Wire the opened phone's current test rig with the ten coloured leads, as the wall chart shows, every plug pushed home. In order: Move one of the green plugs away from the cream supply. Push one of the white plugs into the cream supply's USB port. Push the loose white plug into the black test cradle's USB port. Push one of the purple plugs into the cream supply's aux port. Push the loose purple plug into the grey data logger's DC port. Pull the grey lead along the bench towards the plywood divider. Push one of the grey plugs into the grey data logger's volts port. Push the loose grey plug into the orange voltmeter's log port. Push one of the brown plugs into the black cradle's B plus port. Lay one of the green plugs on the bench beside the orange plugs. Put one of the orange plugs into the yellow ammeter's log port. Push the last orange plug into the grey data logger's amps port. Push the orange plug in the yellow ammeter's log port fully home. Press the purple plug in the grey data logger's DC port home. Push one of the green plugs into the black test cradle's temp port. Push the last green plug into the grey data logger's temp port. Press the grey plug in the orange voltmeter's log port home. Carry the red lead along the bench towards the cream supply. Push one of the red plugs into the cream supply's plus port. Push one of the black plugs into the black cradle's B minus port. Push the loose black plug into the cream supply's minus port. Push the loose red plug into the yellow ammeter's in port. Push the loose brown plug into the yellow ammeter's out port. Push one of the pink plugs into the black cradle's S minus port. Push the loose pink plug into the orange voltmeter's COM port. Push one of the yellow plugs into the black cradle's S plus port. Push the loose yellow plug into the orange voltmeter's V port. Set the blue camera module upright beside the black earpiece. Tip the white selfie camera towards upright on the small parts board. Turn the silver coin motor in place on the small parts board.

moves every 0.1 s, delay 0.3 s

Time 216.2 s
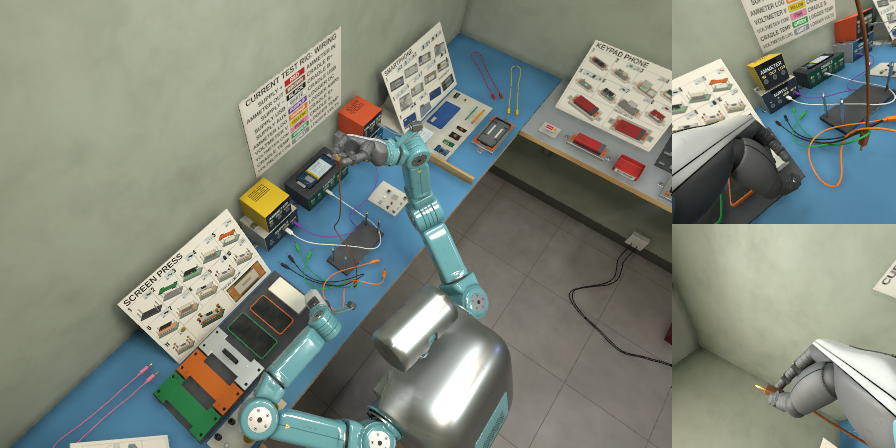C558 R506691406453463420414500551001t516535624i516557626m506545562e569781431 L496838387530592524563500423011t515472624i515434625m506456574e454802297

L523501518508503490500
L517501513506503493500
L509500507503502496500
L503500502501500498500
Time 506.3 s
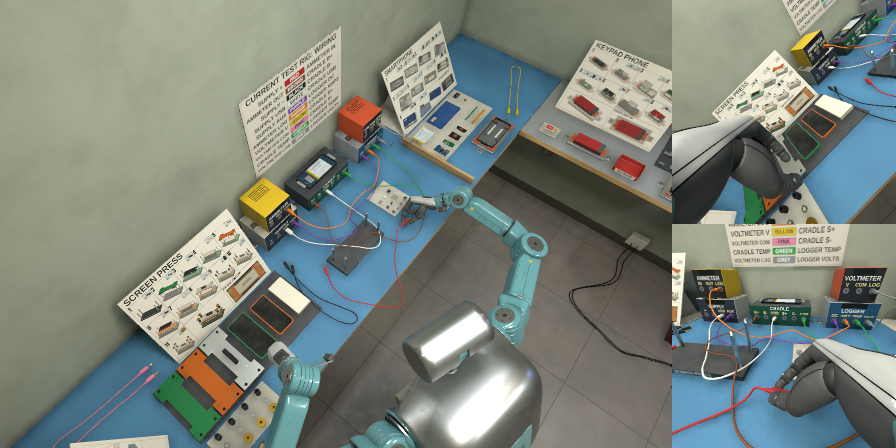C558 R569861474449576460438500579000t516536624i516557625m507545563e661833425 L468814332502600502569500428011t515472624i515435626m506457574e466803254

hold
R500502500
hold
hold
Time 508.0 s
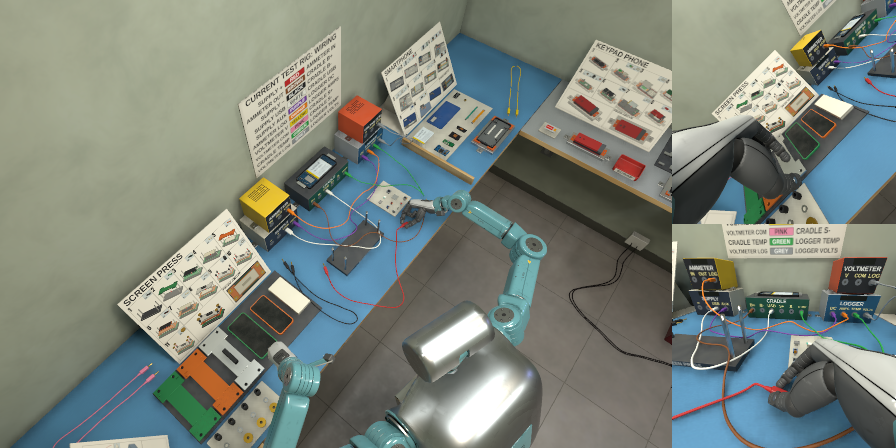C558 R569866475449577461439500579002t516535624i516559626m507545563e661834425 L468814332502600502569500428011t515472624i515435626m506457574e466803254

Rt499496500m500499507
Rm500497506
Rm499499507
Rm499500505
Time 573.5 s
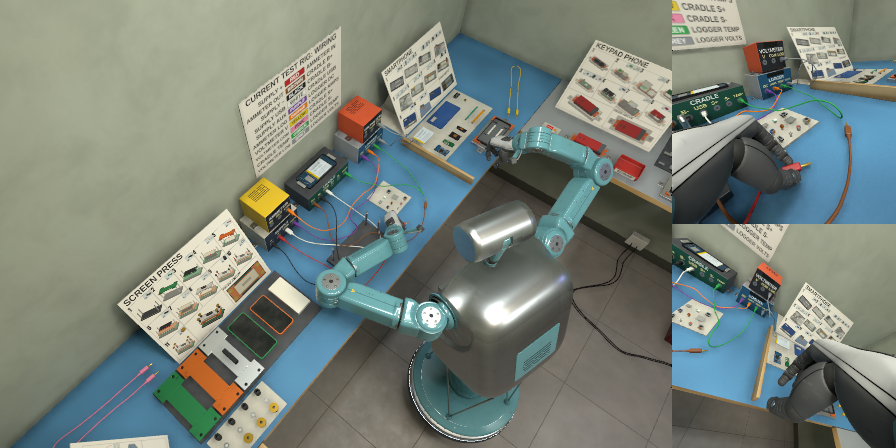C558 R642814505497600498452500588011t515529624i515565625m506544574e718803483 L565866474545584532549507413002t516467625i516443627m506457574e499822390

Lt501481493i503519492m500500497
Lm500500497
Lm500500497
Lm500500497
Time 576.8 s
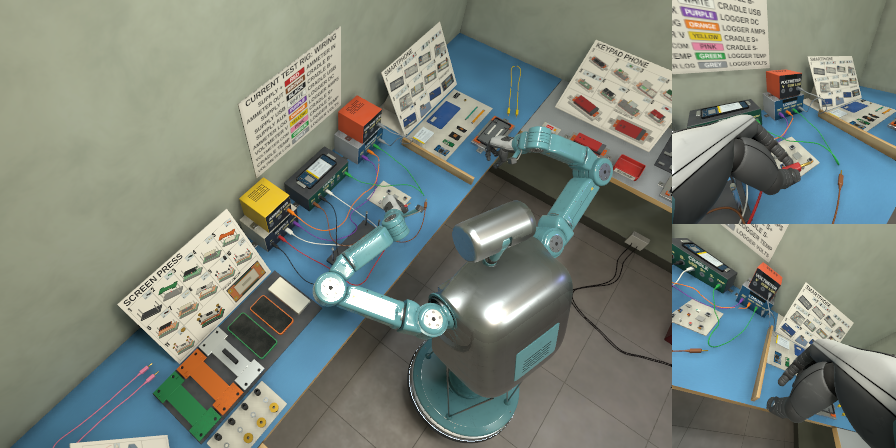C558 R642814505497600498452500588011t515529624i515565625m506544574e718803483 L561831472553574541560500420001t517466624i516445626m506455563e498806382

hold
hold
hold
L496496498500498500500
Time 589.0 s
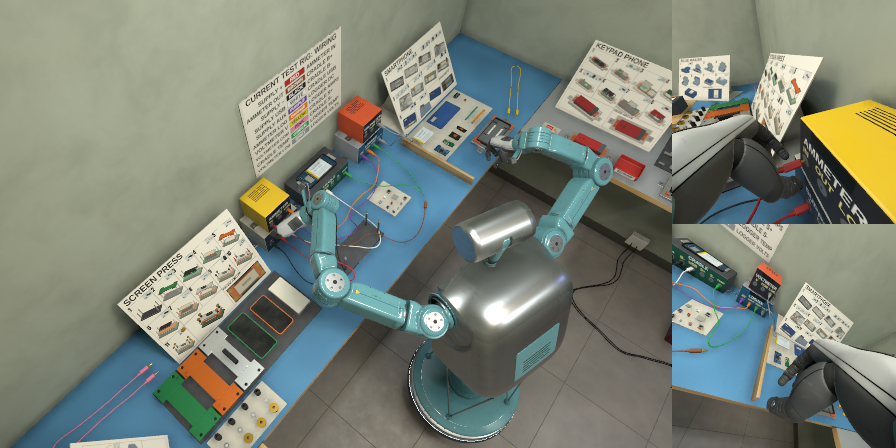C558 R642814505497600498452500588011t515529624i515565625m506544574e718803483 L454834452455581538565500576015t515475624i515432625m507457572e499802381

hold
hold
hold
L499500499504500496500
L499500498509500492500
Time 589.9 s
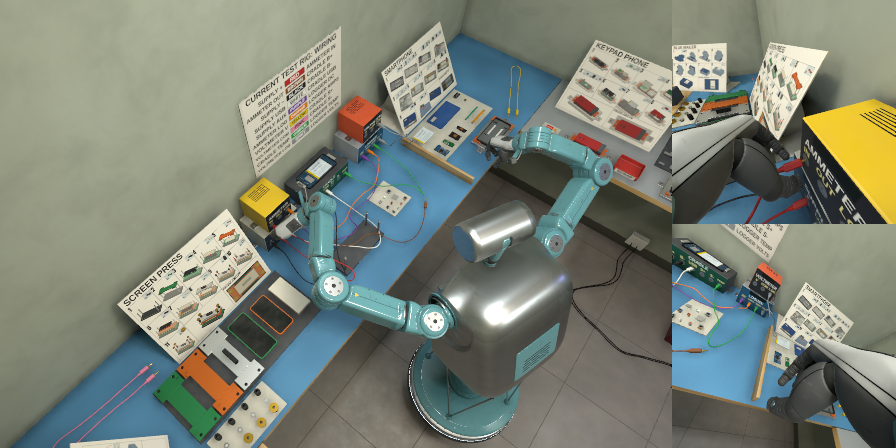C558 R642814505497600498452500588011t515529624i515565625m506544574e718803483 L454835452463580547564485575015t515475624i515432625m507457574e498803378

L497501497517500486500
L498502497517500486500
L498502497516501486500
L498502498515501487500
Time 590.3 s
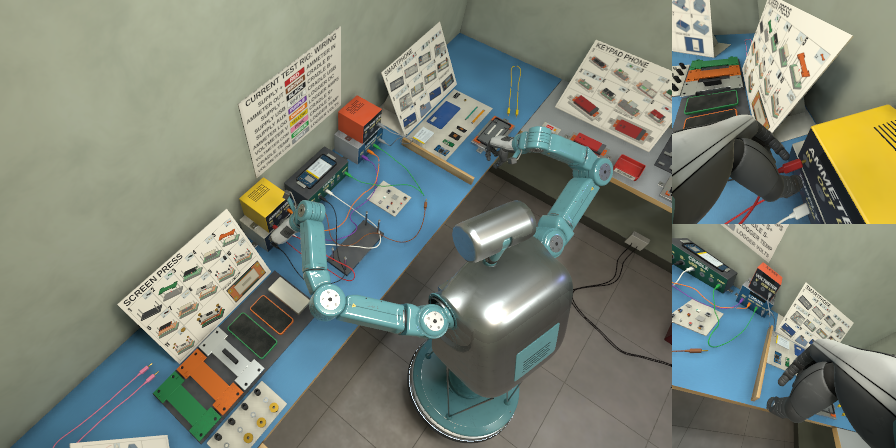C558 R642814505497600498452500588011t515529624i515565625m506544574e718803483 L453835451478572565558456569015t515475624i515432625m507457574e496806369

L498501499513500489500
L499501499511500491500
L499501499507500495500
hold
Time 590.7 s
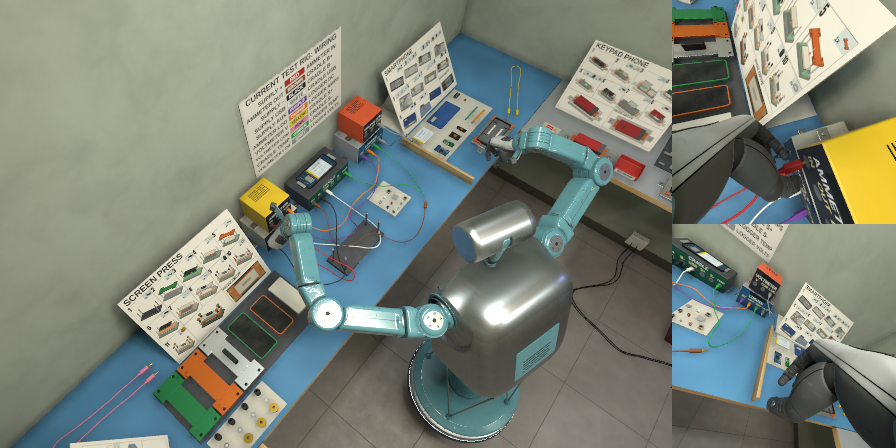C558 R642814505497600498452500588011t515529624i515565625m506544574e718803483 L453835451491559580548432556015t515475624i515432625m507457574e495810362

hold
hold
hold
hold
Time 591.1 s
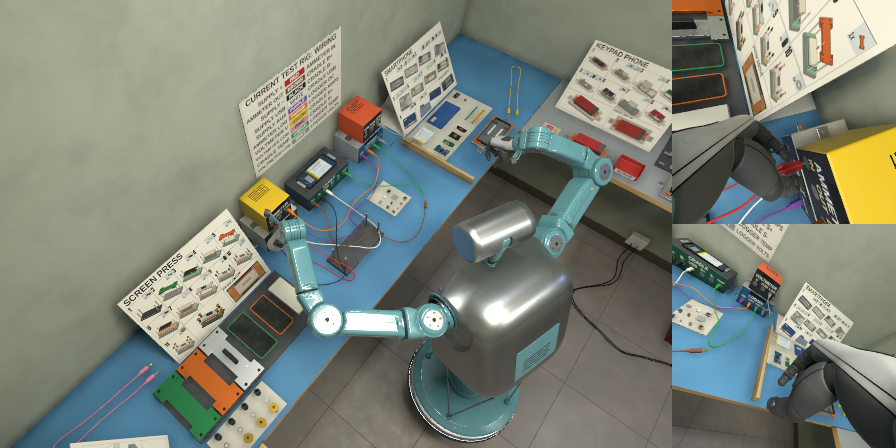C558 R642814505497600498452500588011t515529624i515565625m506544574e718803483 L453835451493555583544427552015t515475624i515432625m507457574e495811360

L501501500
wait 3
L501498500t500496500i500504500
L501496501
L501496501t500496500
Lt500496500i500504500
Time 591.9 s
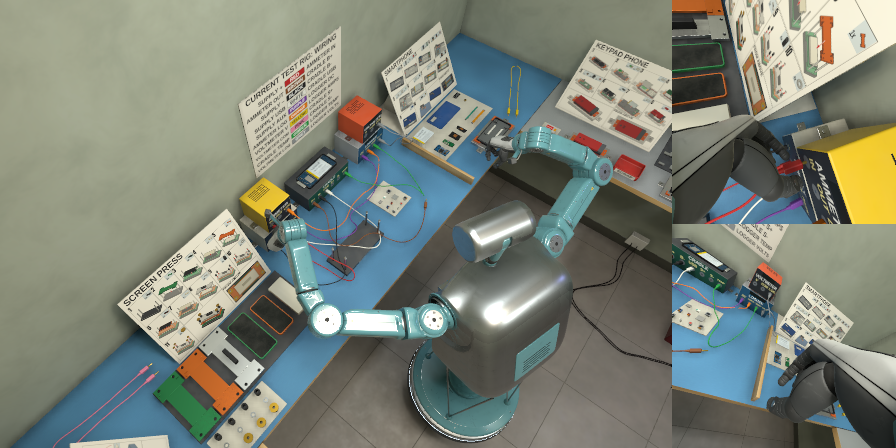C558 R642814505497600498452500588011t515529624i515565625m506544574e718803483 L453835451493555583544427552015t515475624i515432625m507457574e495811360

Li500504500
Lt500497500
Lt500497500i500504500
Lt499496500i500504500
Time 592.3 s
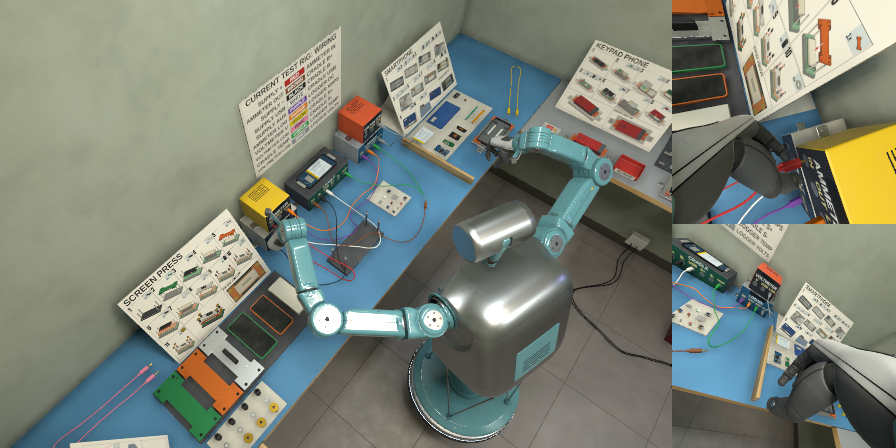C558 R642814505497600498452500588011t515529624i515565625m506544574e718803483 L454834451493555583544427552007t515469624i516437625m507457574e495811361

Li500504500
Lt500496500
Lt500496500i500499500
Lt501496499i501505498
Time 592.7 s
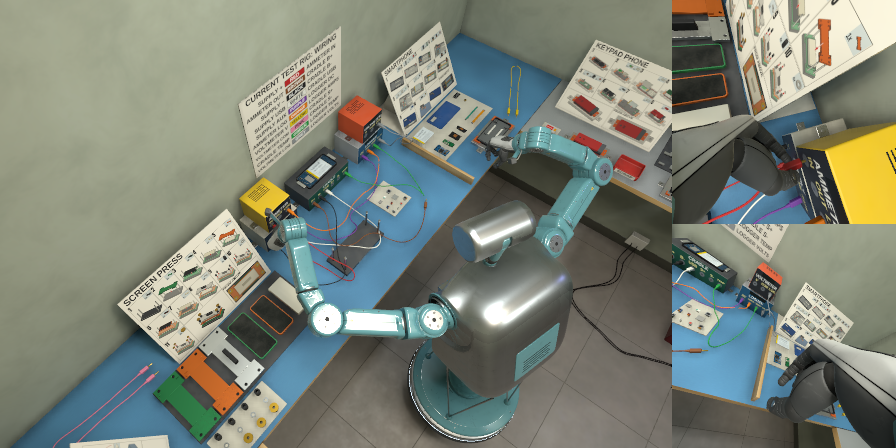C558 R642814505497600498452500588011t515529624i515565625m506544574e718803483 L454834451493555583544427552002t515466624i516441625m507457574e495811361

Lt501490496i502514495m500500498
Lt502483493i504521492m500500497
Lt502481493i504520492m500500497
Lt502481493m500500497
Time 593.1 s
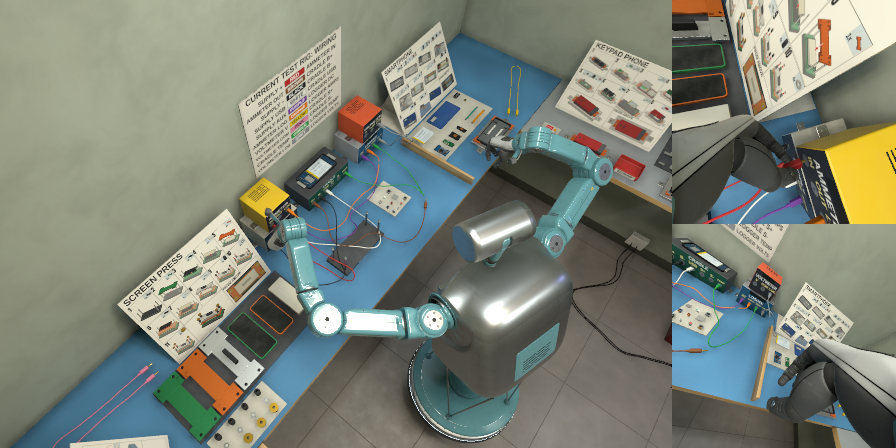C558 R642814505497600498452500588011t515529624i515565625m506544574e718803483 L454834451493555583544427552000t515464624i516441625m507457574e495811361

Lm500500497
Li499520491m500500497
L499498503t503478490i500524488m500500497
L498498504t503477490i500525488m500500497
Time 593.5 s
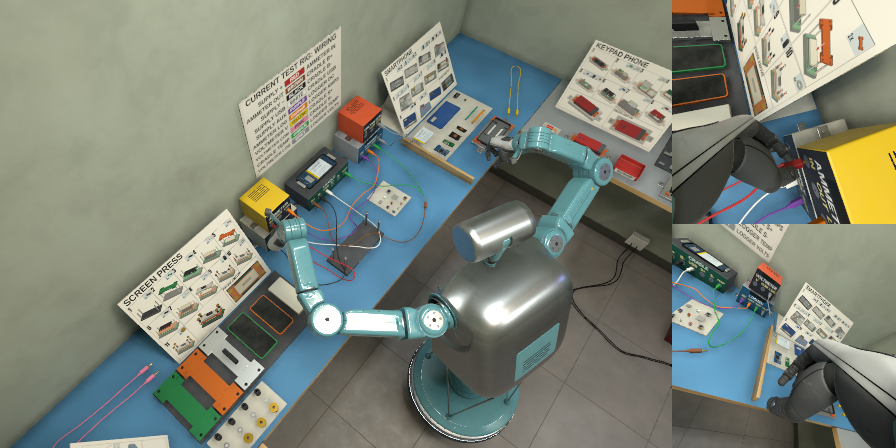C558 R642814505497600498452500588011t515529624i515565625m506544574e718803483 L454835451493555583544427552000t516463624i521443625m507457570e495811360

L497498506t504476489m500500497
L495499506500500500500m500500497
L494499507
L494499508
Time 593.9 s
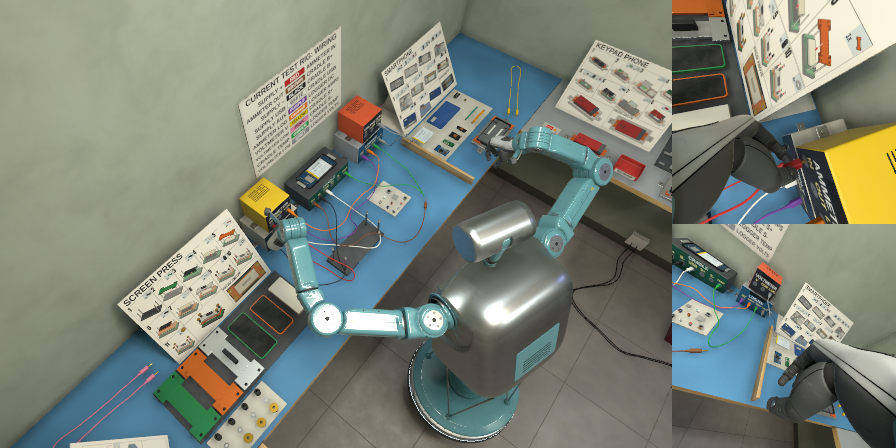C558 R642814505497600498452500588011t515529624i515565625m506544574e718803483 L453834451493555583544427552000t515463624i516443625m507457567e495810362

L494500509m500499498
L495500508
hold
Lt508478491m500499500
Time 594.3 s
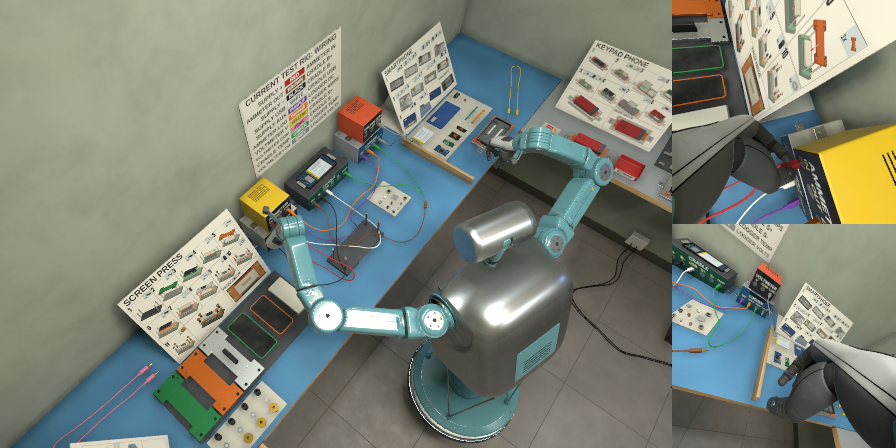C558 R642814505497600498452500588011t515529624i515565625m506544574e718803483 L452834452493556583544427553000t513461623i517442625m507457564e495810364

hold
L499500503t505488496i502515495
L501500500t500499500i500501500m500501500
L502501499t500501500i500499500
L502501499i500499500
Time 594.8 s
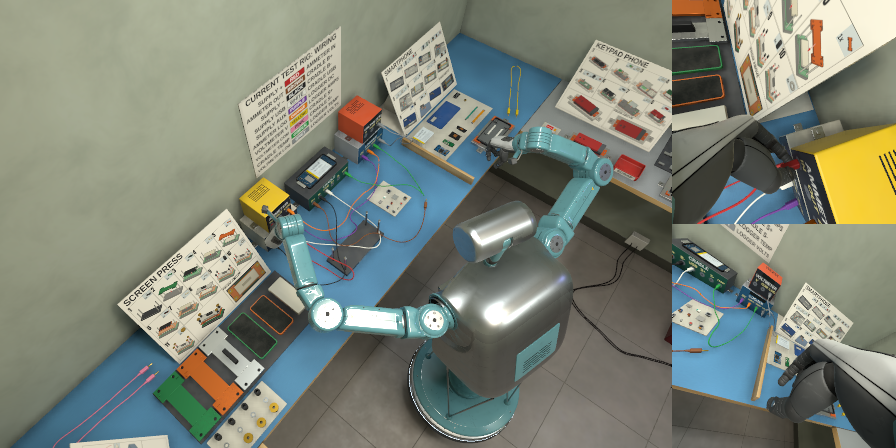C558 R642814505497600498452500588011t515529624i515565625m506544574e718803483 L452834453493556583544427553000t513462623i517442626m507455563e495810364

L502499497t500502499i500499499
L501494491i500498499
L503489486498501502500t500507500i499495499m500500502
L507484483495503506500t501507501i499495500m500500506e501492489
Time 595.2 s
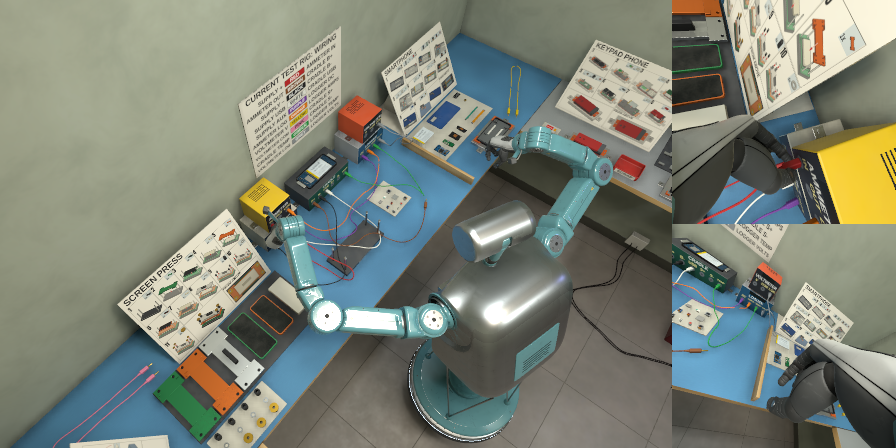C558 R642814505497600498452500588011t515529624i515565625m506544574e718803483 L452834452493555583544427552001t513464623i517439626m507456563e495810362

L511482485492504510500t502506501i499497500m500502507e502490491
L514484491489505513500t502503501m499501507
L517486496486506516500m499499504
L518486498485506518500m500499504
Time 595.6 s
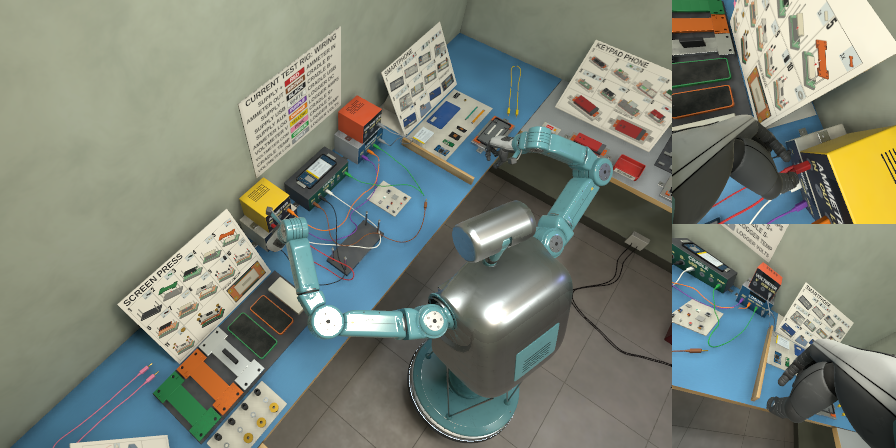C558 R642814505497600498452500588011t515529624i515565625m506544574e718803483 L455828446491560580552434555010t514470624i516434625m507457568e495808358

L519485498485506518500
L519485497484507518500m500500502
L521485499484508518500
L524485500485509517500
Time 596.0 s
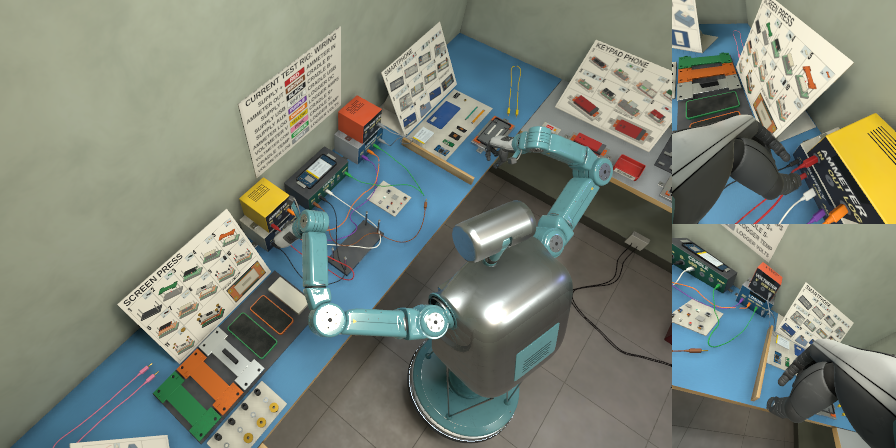C558 R642814505497600498452500588011t515529624i515565625m506544574e718803483 L462823443481572567570462560011t515472624i516434625m507457573e496804359

L531486505488513515500m500500501
L540487510491517510500e504488506
L548490516494521505500e504488505
L552492520496523501500e504489507
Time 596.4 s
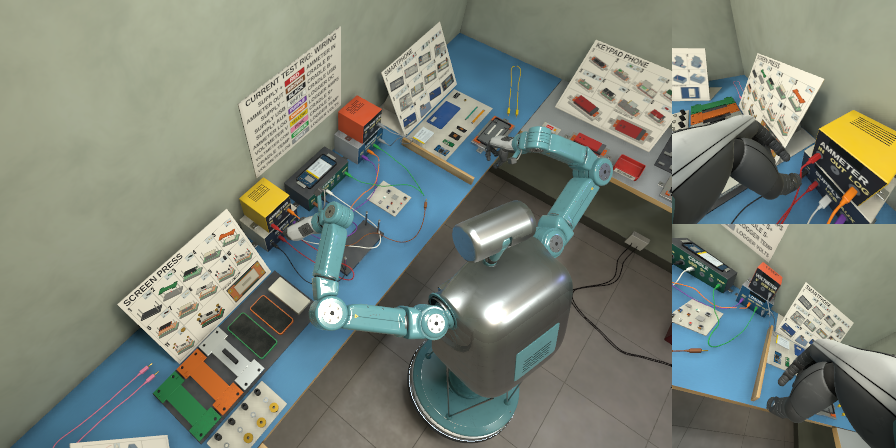C558 R642814505497600498452500588011t515529624i515565625m506544574e718803483 L472816443471578555584494554011t515472624i516434625m506457574e497800363

L555494523496524499500e505488512
L556498525496522499500
L556503526495519499500
L555510527494515499500
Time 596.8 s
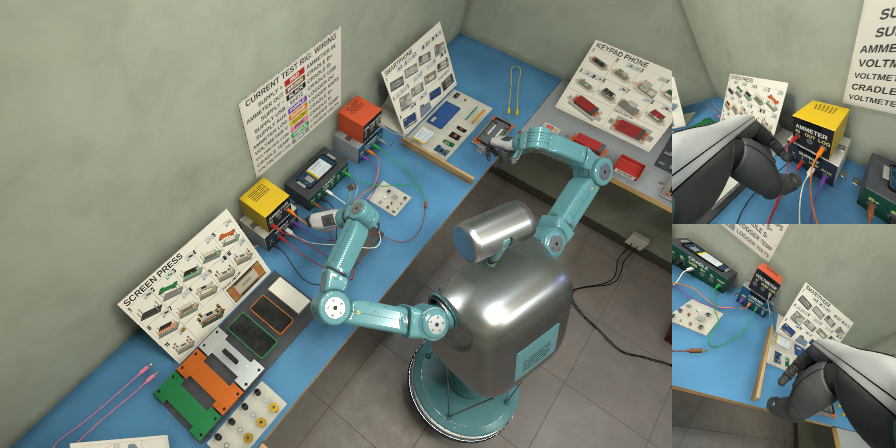C558 R642814505497600498452500588011t515529624i515565625m506544574e718803483 L497813452487582556598501521011t515472624i516434625m506457574e499795366

L554514529494512499500
L553517529493509499500e518488544
L552519529492508500500e523488546
L553520529492508500500e526491546
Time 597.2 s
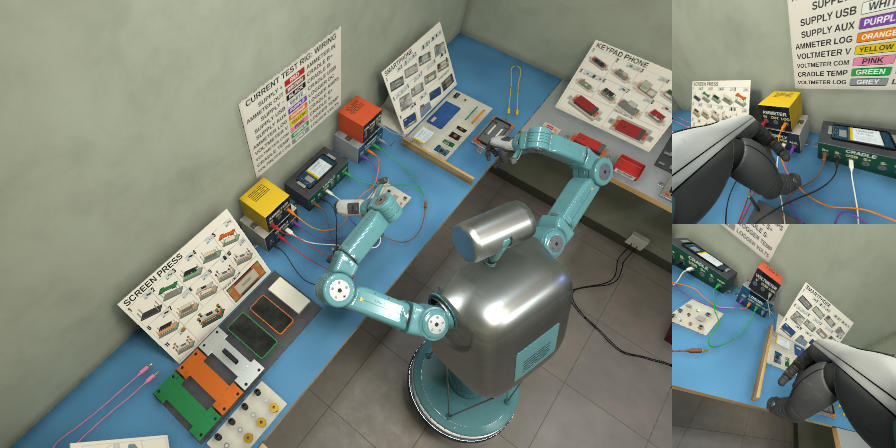C558 R642814505497600498452500588011t515529624i515565625m506544574e718803483 L518816462498586551600501501011t515472624i516434625m506457574e503790380

L553520529493508500500e531488542
L551521527495507500500e533489538
L550522522498506499500
L548526518500505499500
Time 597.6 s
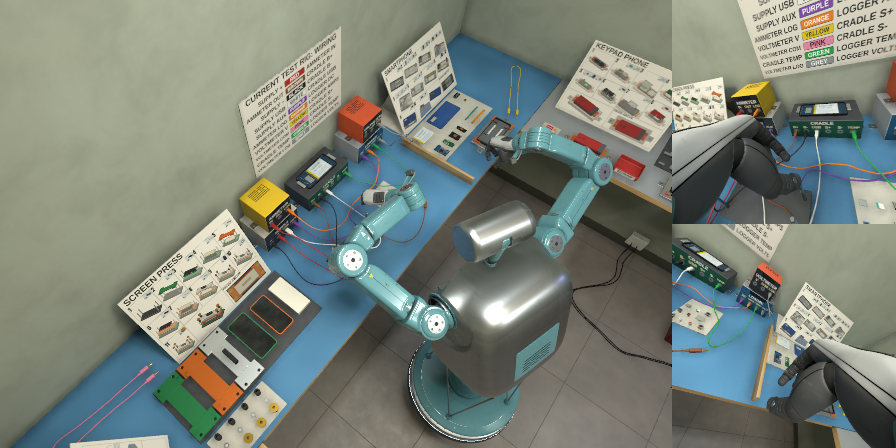C558 R642814505497600498452500588011t515529624i515565625m506544574e718803483 L544826476503592540599501489011t515472624i516434625m506457574e515785400

L545528513503504499500
L543529509507503498500
L541530505509502498500
L539531503510501498500
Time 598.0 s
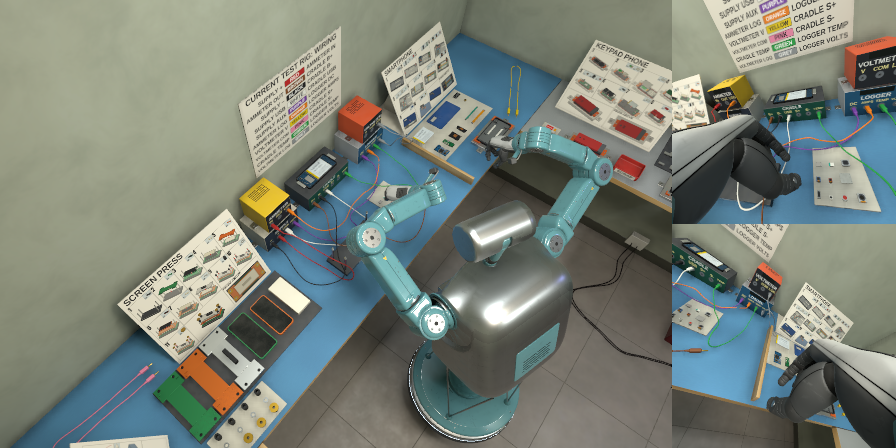C558 R642814505497600498452500588011t515529624i515565625m506544574e718803483 L561836482506591540599501483011t515472624i516434625m506457574e527786414

L537532502510501498500
L535530501510501497500e521522522
L530525501509500498500e517529521
L522518501506500499500e512531517
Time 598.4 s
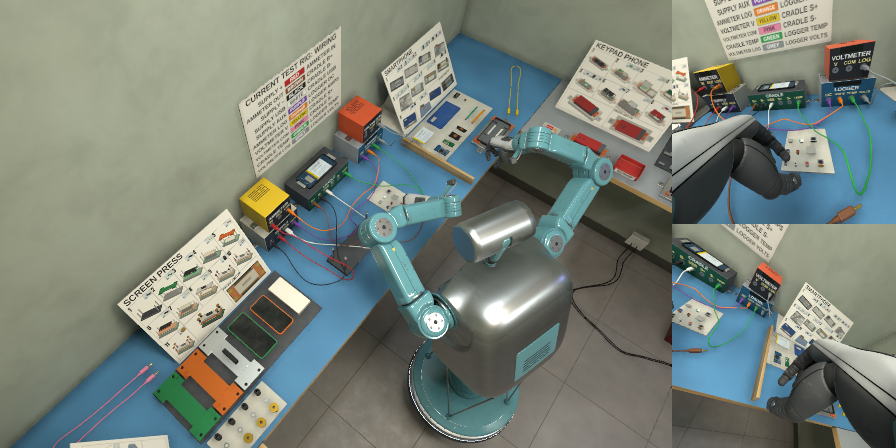C558 R642814505497600498452500588011t515529624i515565625m506544574e718803483 L579848484510585552598500481011t515472624i516434625m506457574e537792424

L513511501504500499500e505523510
L505505500e501511504
hold
hold
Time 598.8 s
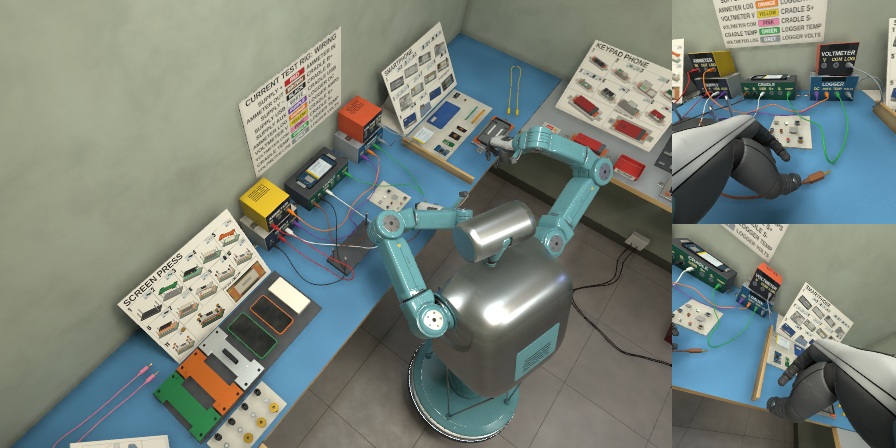C558 R642814505497600498452500588011t515529624i515565625m506544574e718803483 L588856485512579560598500481011t515472624i516434625m506457574e542803431

hold
L500500500
L501502503
L502505508500501500500e500513503
L503509514e500523505
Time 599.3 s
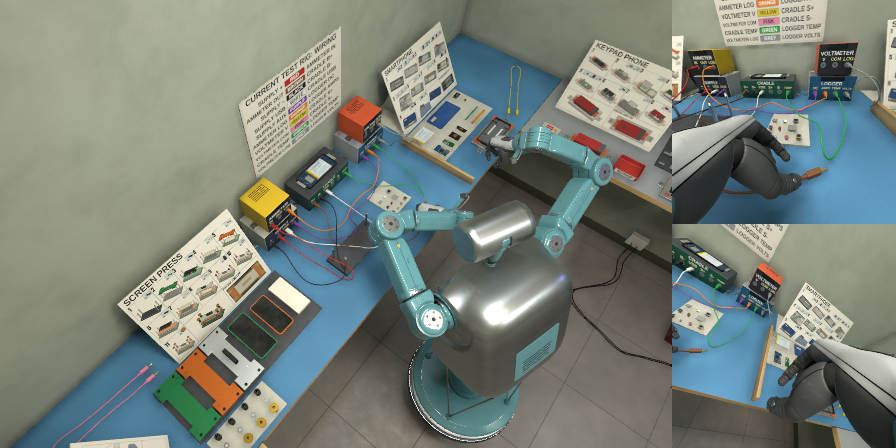C558 R642814505497600498452500588011t515529624i515565625m506544574e718803483 L589857485512579560598500481011t515472624i516434625m506457574e542804431

L503512520e503526506
L503515519e505523506
L502515514e504519504
L502513508e503517503
